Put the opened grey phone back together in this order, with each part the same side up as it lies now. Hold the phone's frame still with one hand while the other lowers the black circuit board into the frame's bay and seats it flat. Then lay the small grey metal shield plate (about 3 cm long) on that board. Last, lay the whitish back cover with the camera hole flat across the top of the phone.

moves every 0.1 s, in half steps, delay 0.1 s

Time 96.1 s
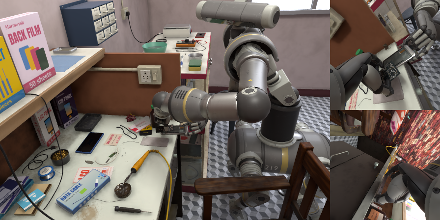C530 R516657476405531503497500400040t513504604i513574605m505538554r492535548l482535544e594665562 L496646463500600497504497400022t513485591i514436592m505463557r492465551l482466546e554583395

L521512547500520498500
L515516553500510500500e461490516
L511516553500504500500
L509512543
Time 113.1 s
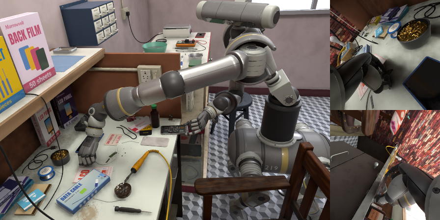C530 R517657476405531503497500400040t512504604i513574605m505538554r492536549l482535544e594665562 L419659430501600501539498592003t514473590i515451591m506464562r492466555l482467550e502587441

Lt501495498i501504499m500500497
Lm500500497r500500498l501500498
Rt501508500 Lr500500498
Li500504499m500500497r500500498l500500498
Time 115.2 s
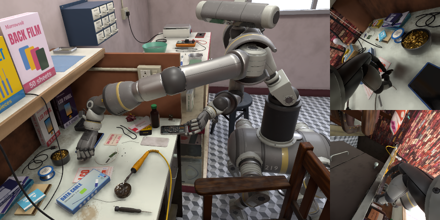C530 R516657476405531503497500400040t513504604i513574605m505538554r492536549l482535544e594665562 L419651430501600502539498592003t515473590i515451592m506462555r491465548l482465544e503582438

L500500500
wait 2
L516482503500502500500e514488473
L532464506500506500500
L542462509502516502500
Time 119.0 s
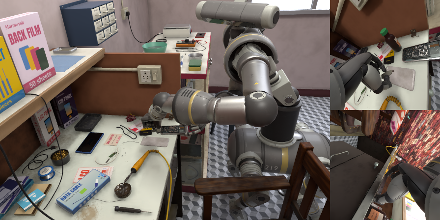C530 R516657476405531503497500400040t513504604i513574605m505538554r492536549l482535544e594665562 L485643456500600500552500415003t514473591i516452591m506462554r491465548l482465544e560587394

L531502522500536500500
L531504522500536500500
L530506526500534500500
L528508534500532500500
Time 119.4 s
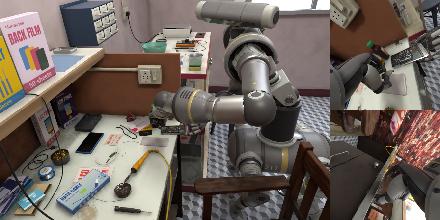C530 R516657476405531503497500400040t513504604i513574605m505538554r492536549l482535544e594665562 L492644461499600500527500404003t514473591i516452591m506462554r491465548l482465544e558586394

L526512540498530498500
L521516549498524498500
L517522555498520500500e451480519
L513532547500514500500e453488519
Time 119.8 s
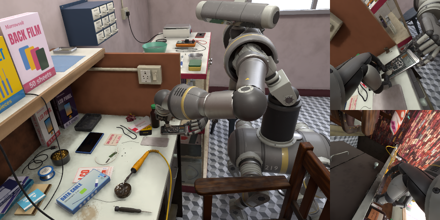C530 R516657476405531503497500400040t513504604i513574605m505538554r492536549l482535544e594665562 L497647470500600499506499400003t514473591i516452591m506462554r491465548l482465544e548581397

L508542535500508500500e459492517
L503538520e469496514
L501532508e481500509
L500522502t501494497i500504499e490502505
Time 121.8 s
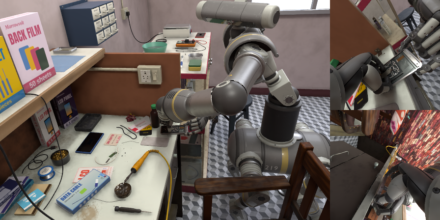C530 R516657476405531503496500400040t513504604i513574605m505538554r492536549l482535544e594665562 L498658477500600498501498400011t515478591i514444592m506464560r491465552l482467548e541580401

Lr500500502l501500501
Ll501501502
hold
Lr500501501
hold
L500498500
L500484500
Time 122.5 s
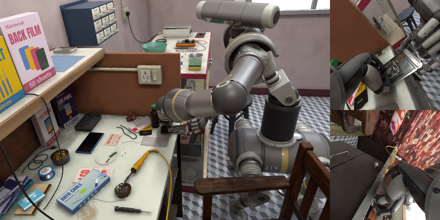C530 R516657476405531503496500400040t513504604i513574605m505538554r492536549l482535544e594665562 L498658477500600498501498400012t515478591i514443591m506463562r492466555l482468550e541580400

L500470500i500501500r500500501
L502462498500502500500
L506458496502504500500
L510456495502504500500
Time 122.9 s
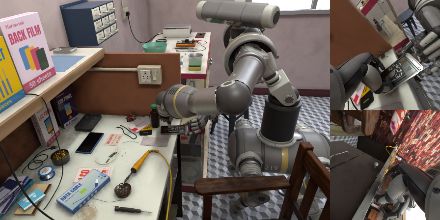C530 R516657476405531503497500400040t512504604i513574605m505538554r492536549l482535544e594665562 L499650477500600499499499400012t515478591i514444591m506463562r492466556l482467550e544580399

L510460493502504500500
L506478496
L502494500
hold
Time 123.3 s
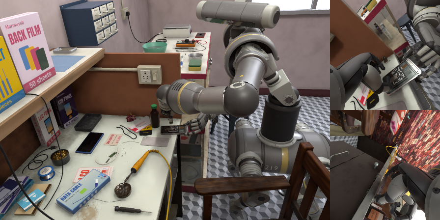C530 R516657476405531503497500400040t512504604i513574605m505538554r492536549l482535544e594665562 L500644476500600500498500400012t515478591i514444591m506463562r492466556l482467550e548580397

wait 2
Rt500504500i500496500
Rt501500500i500499500
Rt500499500i500501500
hold
Rt499499500i500501500
Rt500499500i500501500
Rt500495500i500505500
Rt500493500i500508500m500499504r500500501l500499501
Rt500492500i500509500m500499506
Rt500495500m500499506r500498504l501498503
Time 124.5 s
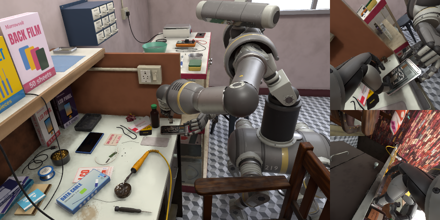C530 R516657476405531503497500400051t512496604i513582605m505537556r492536549l482534545e594665562 L500644476500600500498500400012t515478591i514444591m506463562r492466556l482467550e548580397

Rm500500504
Rr500499502l500498503
Ri500499500r500500502l500500501
Rm500500501l500500501
Rr500500502l500500501
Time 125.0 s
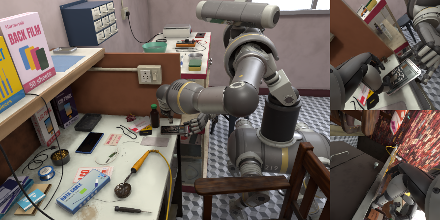C530 R516657476405531503497500400056t512492604i513585605m505537562r492534553l482532548e594665562 L500644476500600500498500400012t515478591i514444591m506463562r492466556l482467550e548580397

Rr500500502l500500501
Rl500500501
hold
R506498500
R518494499l500501501
R528492500
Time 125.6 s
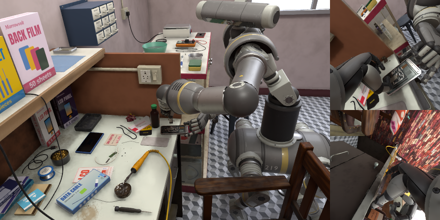C530 R517657476405531503497500400056t512493604i513585605m505537562r492534555l482532549e595665562 L500644476500600500498500400012t515478591i514444591m506463562r492466556l482467550e548580397

R532490498
R538488498
R550484499
R558482500
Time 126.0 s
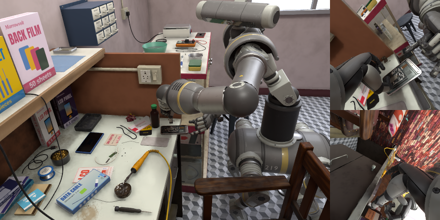C530 R525654475405531503497500400056t512493604i513585605m505537562r492534555l482533550e602665562 L500644476500600500498500400012t515478591i514444591m506463562r492466556l482467550e548580397

R560480498
R554482497
R544484497
R528490500
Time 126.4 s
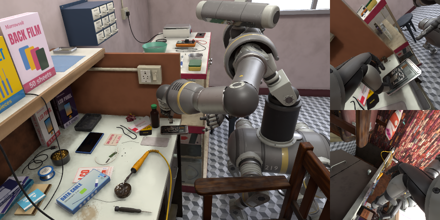C530 R538650475405531503497500400056t512493604i513585605m505537562r492534555l482533550e612664561 L500644476500600500498500400012t515478591i514444591m506463562r492466556l482467550e548580397

hold
R502500500
hold
hold
Lt500500501i500499502m500500501
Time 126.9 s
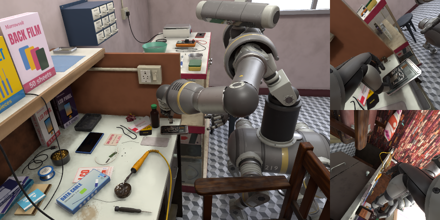C530 R540649475405531503497500400056t512493604i513585605m505537562r492534555l482533550e613664561 L500644476500600500498500400012t515478591i514444592m506463562r492466556l482467550e548580397

Lt500505507i500492509m499499510
Lt500517513i500480513m498492527
Lt500526512i504473510m499468539
Lt499527506m500450532
Lt498517500i505490500m501460516
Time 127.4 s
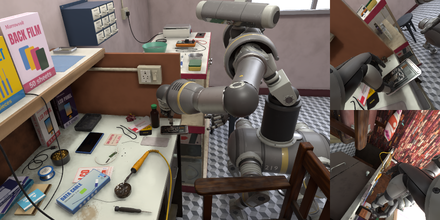C530 R540649475405531503497500400056t512493604i513585605m505537562r492534555l482533550e613664561 L500644476500600500498500400052t515498604i516419605m503447597r492466556l482467550e548580397

Lt498508498i503495499m502476502
Li502496499m501490499
hold
L502506500500502500500t500495501i500504501m500501500
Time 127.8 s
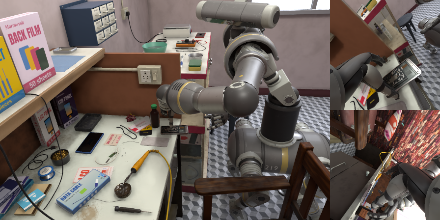C530 R540649475405531503497500400056t512493604i513585605m505537562r492534555l482533550e613664561 L500644476500600500498500400080t513510603i520412604m505412605r492466556l482467550e548580397

L508520499502502498500t500490503i500507502m500505501r500500499l500500499
L510532499t500495501i500505501m500502500r500501500l500499500
L512536499m500503500
L508532501502502500500t500499500i500501500m500501500
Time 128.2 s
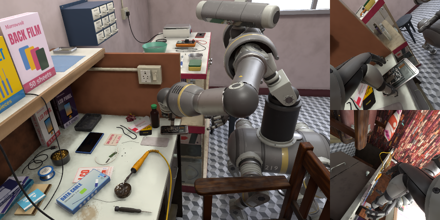C530 R540649475405531503497500400056t512493604i513585605m505537562r492534555l482533550e613664561 L502649476500600501497501400074t512503605i520417606m505415605r492466555l482467550e547581398

L506526500t500493501i500504501m500504500r500500498l500500498
L502520500t500501500i500501500m500501500r500499500l500501500
L500516500i500499500m500501500
L500514500r500500501l500500501
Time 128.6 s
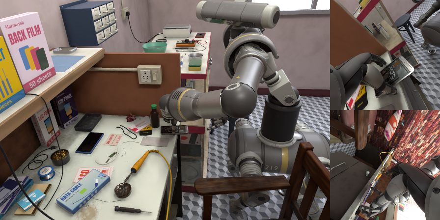C530 R540649475405531503497500400056t512493604i513585605m505537562r492534555l482533550e613664561 L503655476501600502496502400070t512501605i520419606m505418605r492466555l482467549e546581398

hold
hold
Lt500499500m500501500
Lt500495500i500504500m500505500
L500502500t500492500i500507500
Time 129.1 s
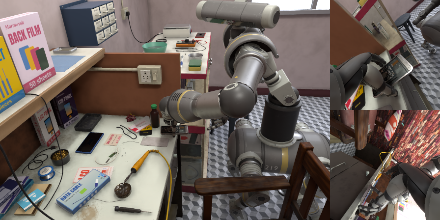C530 R540649475405531503497500400056t512493604i513585605m505537562r492534555l482533550e613664561 L503656476500600502496502400072t512503605i520418606m505418605r492466556l482467550e546581398

Lt500495500i500509500m500505500
Lt500495500i500503500m500505500
Lt500494500i500503500m500505500
hold
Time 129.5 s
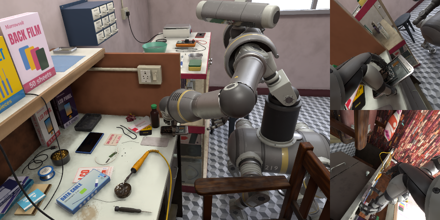C530 R540649475405531503497500400056t512493604i513585605m505537562r492534555l482533550e613664561 L503656476500600502496502400062t512499604i520425606m505424605r492466556l482467550e545581398

Lm500502500
Lt501490501i500504500m500503500r500500498l501500499
Lt501486501i500506500m500505500l501500498
L500502500500500500500r500500497
Lt501486500m500505500l501500498
Li499506500r500500498l500500498
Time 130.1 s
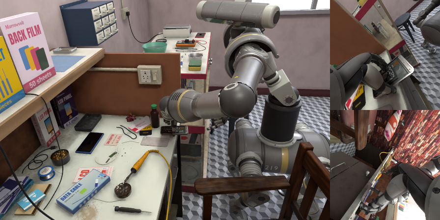C530 R540649475405531503497500400056t512493604i513585605m505537562r492534555l482533550e613664561 L503656476500600501496501400058t512497605i520427606m505426605r492467553l482467548e545581398

Lr500500498
Lr500500498l500500498
hold
Li500506500r500500498l500499498
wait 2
L500498500t500487500r500499498l500499499
L500492500
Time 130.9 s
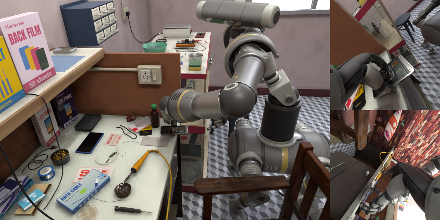C530 R540649475405531503497500400056t512493604i513585605m505537562r492534555l482533550e613664561 L503656476500600501496501400058t512497605i520427606m505426605r492467549l482466544e546581398

L500480502
L500472500
L500468500
L500470500m500506499r500499499l500500499
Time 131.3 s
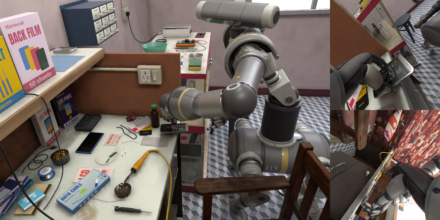C530 R540649475405531503497500400056t512493604i513585605m505537562r492534555l482533550e613664561 L503651476500600501496502400058t512497605i520426606m505426605r492466548l482465543e548581397

L500482500
hold
hold
L491484487
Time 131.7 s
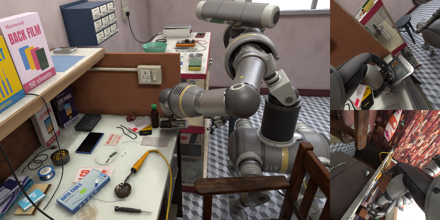C530 R540649475405531503497500400056t512493604i513585605m505537562r492534555l482533550e613664561 L503648476500600502496502400057t512497605i520427606m505426605r492465547l482465543e549581397

L480468473500496500500
L475466456500486500500
L476476442500476500500
L480488437500468500500
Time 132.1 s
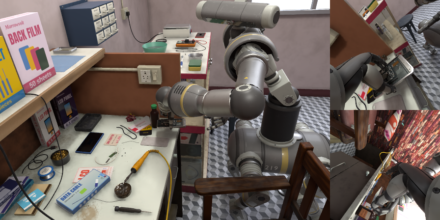C530 R540649475405531503497500400056t512493604i513585605m505537562r492534555l482533550e613664561 L499642469500600502503502400057t512497605i520427606m505426605r492465547l482465543e556584395

L484496437500466500500
L484498437498466500500
L484500435498464500500
L484500435500464500500e544518495
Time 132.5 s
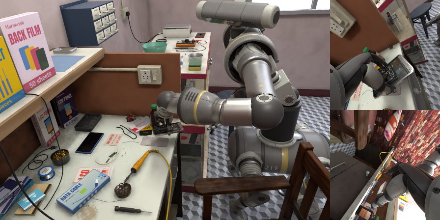C530 R540649475405531503497500400056t512493604i513585605m505537562r492534555l482533550e613664561 L495641454500600501529501404057t512497605i520427606m505426605r492465547l482465543e568591393

L486500437500464500500
L486500439498464500500
L484498437500464500500
L484500437500466500500
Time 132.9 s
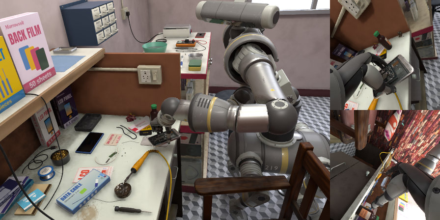C530 R540649475405531503497500400056t512493604i513585605m505537562r492534555l482533550e613664561 L492641440500600501554501416057t512497605i520427606m505426605r492465547l482465543e576594392

L484500437498466500500
L486500437498464500500
L486500437500464500500t502487500r499499500
L484500437500464500500e518500499
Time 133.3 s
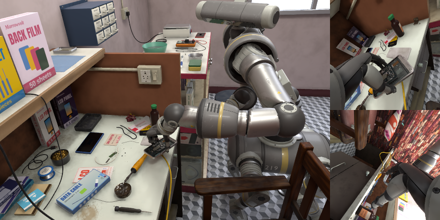C530 R540649475405531503497500400056t512493604i513585605m505537562r492534555l482533550e613664561 L488641426500600501575501433057t512497605i520427606m505426605r492465547l482465543e581596393

L484500437500464500500e512498501
L486500437498464500500e510502501
L486498437498466502500e508502501
L484500437500466500500e504498500
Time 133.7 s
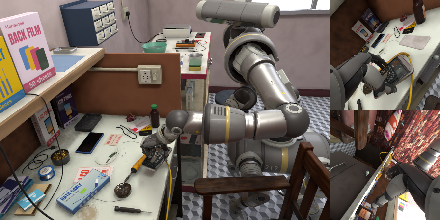C530 R540649475405531503497500400056t512493604i513585605m505537562r492534555l482533550e613664561 L485641412499600501590501456057t513497605i520427606m505426605r491464547l481465543e583596393

L484502437500466500500e500496500
L486510441498468500500
L485518445498472500500t500487500
L487528455500482500500
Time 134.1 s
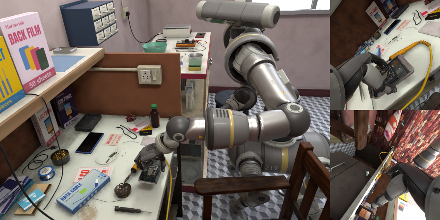C530 R540649475405531503497500400056t512493604i513585605m505537562r492534555l482533550e613664561 L482643399499600500598501479057t513497605i520427606m505426605r491464547l481465543e582596393

L490536467500490500500
L491538477
L493536486
L497530492
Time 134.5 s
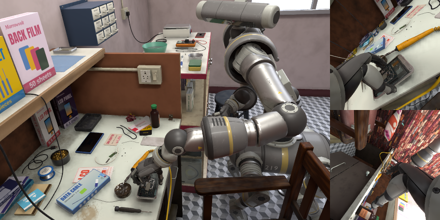C530 R540649475405531503497500400056t512493604i513585605m505537562r492534555l482533550e613664561 L479651392499600501599501486057t513497605i520427606m505426605r491464547l481465543e579596393

L498522496
L500516498
L500512500
L500508500t499487500
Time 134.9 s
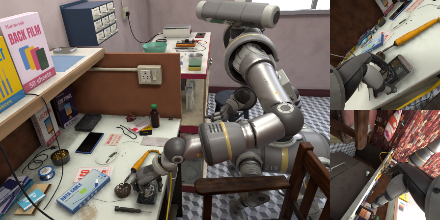C530 R540649475405531503497500400056t512493604i513585605m505537562r492534555l482533550e613664561 L479655391499600500599501486057t513497605i520427606m505426605r491464547l481465543e578596393

L500502500
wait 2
Lt500494500i500503500m500503500
Lt501500500i500501500m500501500
Lt500501500i500499500m500499500
hold
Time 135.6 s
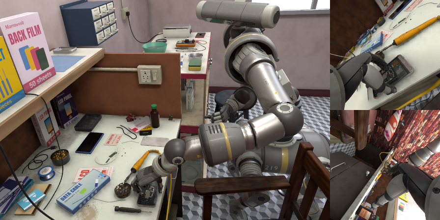C530 R540649475405531503497500400056t512493604i513585605m505537562r492534555l482533550e613664561 L479656391499600500599501486061t513499605i520425606m505425605r491464547l481465543e578596393

Lt500500501i500498500m500498500
Lt500501500m500498500
Lt500504500i500495500m500494500
L500502500t500505500i500496500m500494500
Lm500494500
Lt500501500
hold
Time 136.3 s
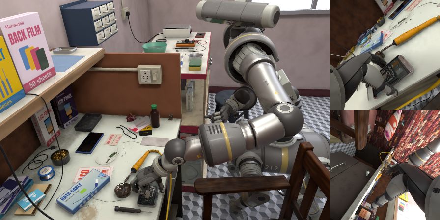C530 R540649475405531503497500400056t512493604i513585605m505537562r492534555l482533550e613664561 L479656391499600500599501486071t512504605i520421606m505419605r491464547l481465543e578596393

Li500498500r500502508l501502508
Lt500498500i499500500m500501500l501502507
Lt500493501i500503500m500504500r500501505l501501505
Lt500488502i500506501m500507501r500499498l500499498
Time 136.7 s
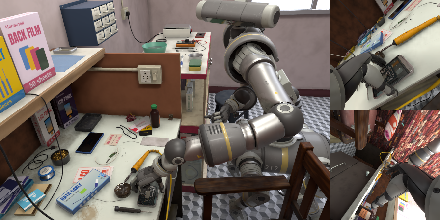C530 R540649475405531503497500400056t512493604i513585605m505537562r492534555l482533550e613664561 L479656391499600500599501486069t512502605i520421606m505419605r491466554l482467549e578596393

Lt500490501m500506500r500500498l501500498
L500494500t500495500i500501500m500502500r500500498l501500498
L500482500t500502499r500500498l500500498
L498470500500500502500t500507499i500498499m500498500l500499499
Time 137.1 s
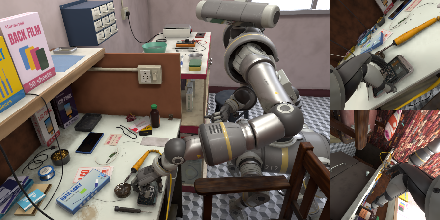C530 R540650475405531503497500400056t512493604i513585605m505537562r492534555l482533550e613664561 L479654391500600500599500486061t512497606i520424606m505424605r491466551l483467546e578596393

L498466500t500507499r500500501l500500501
L500468500t500503499i500496499m500496500
L500470500i500496500m500496500r500500502e504494498
L500478500r500500502l500500501
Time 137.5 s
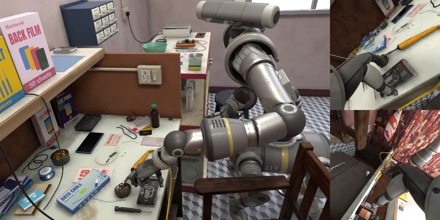C530 R540649475405531503497500400056t512493604i513585605m505537562r492534555l482533550e613664561 L479647391499600500599501486069t512502604i520420605m505420605r491466552l482467547e580595393

L500490500l500500501
Lr500500502l500500501
Lr500500502l500500501
Ll500500501
Ll500500501
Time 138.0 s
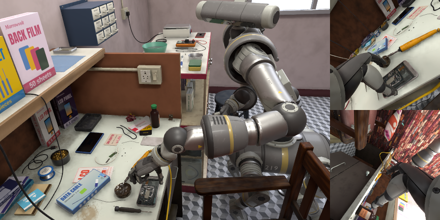C530 R540649475405531503497500400056t512493604i513585605m505537562r492534555l482533550e613664561 L479646391499600500599501486070t512502604i520419605m505419605r491466555l482467549e580595392

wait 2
L499498512500508500500t500496500i500503500m500504500l501500501
L500494526500518500500t500492500i500507500m500507500
L500490538500526500500t500489500i500509500m500510500
L499488544500532500500t500494500i500510500m500505500
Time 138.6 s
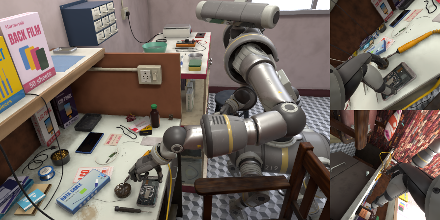C530 R540649475405531503497500400056t512493604i513585605m505537562r492534555l482533550e613664561 L479645395499600500597501477061t512497604i520423605m505424605r491466555l482467550e579595392

L499488548500534498500t500495500i500504500m500505500
L501488550500536498500t500499500i500499500m500501500
L501488552500536500500t500494500i500501500m500503500r500500499l500500499
L501490552500536500500t500499500m500501500r500501500l500501500
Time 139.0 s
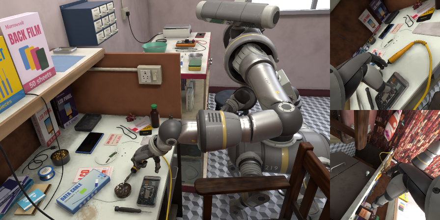C530 R540649475405531503497500400056t512493604i513585605m505537562r492534555l482533550e613664561 L479642406499600500588501453050t512491604i520428605m505429605r491466555l482467550e576595392

L499492552500536500500t500498500i500501500
L499494550500536500500t500501500i500502500m500501500r500500501
L501494550500536498500i500501500
L501496552500536498500l500499500
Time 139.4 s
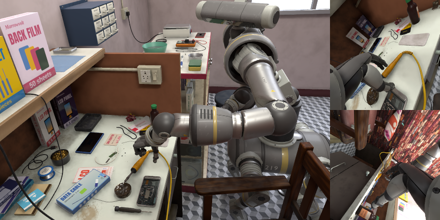C530 R540649475405531503497500400056t512493604i513585605m505537562r492534555l482533550e613664561 L479641417500600500572500430046t512489604i520431605m505430605r492466556l482468550e571593392

L499498552500536500500
L499500552502534500500
L501502550502536500500
L501504550500536500500
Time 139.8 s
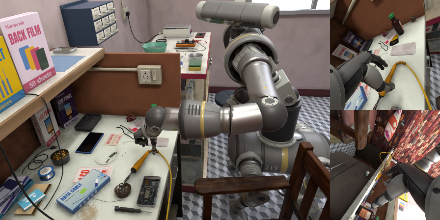C530 R540649475405531503497500400056t512493604i513585605m505537562r492534555l482533550e613664561 L479640428500600500550500414046t512490604i520431605m505431605r492466556l482467550e563589393

L499506552500536500500
L499506552500536500500
L501508550500536500500
L501510550500536498500
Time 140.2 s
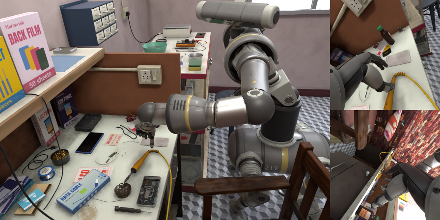C530 R540649475405531503497500400056t512493604i513585605m505537562r492534555l482533550e613664561 L479641440500600500525500403046t512490604i520431605m505431605r492466556l482467550e554583395

L501510552500534498500
L501512552500534500500e451482521
L501512550502534500500
L499514546502532500500
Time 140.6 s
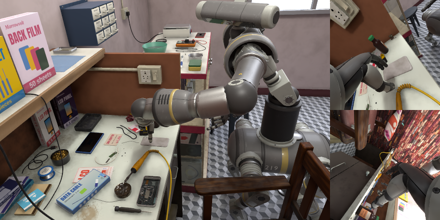C530 R540649475405531503497500400056t512493604i513585605m505537562r492534555l482533550e613664561 L479644451500600500498500400046t512490604i520431605m505431605r492466556l482467550e543578400

L498510536500526500500
L500506526500518500500
L501502514500510500500
hold
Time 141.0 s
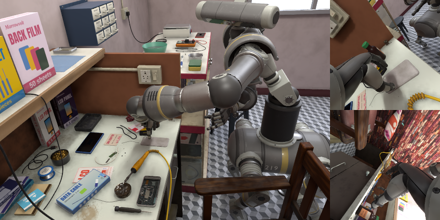C530 R540649475405531503497500400056t512493604i513585605m505537562r492534555l482533550e613664561 L479646458500600500481500402046t512490604i520431605m505431605r492466556l482467550e536576403

hold
hold
hold
L502518498
L504534496500498502500
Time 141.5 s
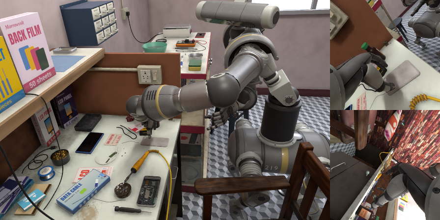C530 R540649475405531503497500400056t512493604i513585605m505537562r492534555l482533550e613664561 L479647458500600500480500402046t512490604i520431605m505431605r492466556l482467550e536576403

L502538496
L502532498
L502524500
L504516498
